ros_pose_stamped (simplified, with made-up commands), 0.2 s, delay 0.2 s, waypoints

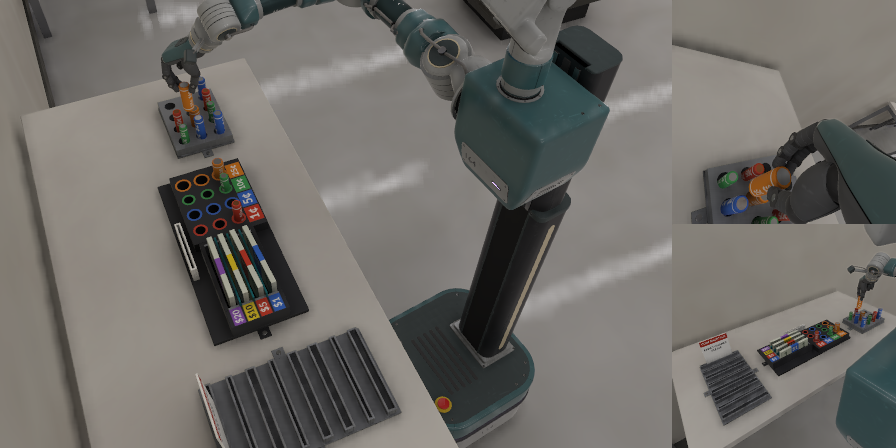R 464 -592 170, 0 -1 -100, 64 -77 1, 17, tips 16 30 124, 24 63 125, 6 62 125, -10 41 57, -22 41 52. Base. Camera 784 588 1179, -32 -52 -79, -86 51 1
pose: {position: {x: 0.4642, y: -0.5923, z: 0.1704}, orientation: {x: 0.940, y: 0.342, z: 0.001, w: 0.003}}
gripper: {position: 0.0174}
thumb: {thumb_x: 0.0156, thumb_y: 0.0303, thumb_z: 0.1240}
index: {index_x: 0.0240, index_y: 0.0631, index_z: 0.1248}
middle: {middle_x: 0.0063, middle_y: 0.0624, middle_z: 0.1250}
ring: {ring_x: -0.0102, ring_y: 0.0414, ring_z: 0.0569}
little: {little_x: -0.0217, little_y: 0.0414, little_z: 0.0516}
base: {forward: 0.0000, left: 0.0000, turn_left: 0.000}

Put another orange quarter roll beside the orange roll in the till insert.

pose: {position: {x: 0.4986, y: -0.4962, z: 0.1504}, orientation: {x: 0.938, y: 0.347, z: -0.001, w: 0.004}}
gripper: {position: 0.0030}
thumb: {thumb_x: 0.0165, thumb_y: 0.0439, thumb_z: 0.1202}
index: {index_x: 0.0230, index_y: 0.0579, index_z: 0.1232}
middle: {middle_x: 0.0060, middle_y: 0.0556, middle_z: 0.1223}
ring: {ring_x: -0.0100, ring_y: 0.0414, ring_z: 0.0570}
little: {little_x: -0.0215, little_y: 0.0419, little_z: 0.0511}
base: {forward: 0.0000, left: 0.0001, turn_left: 0.000}
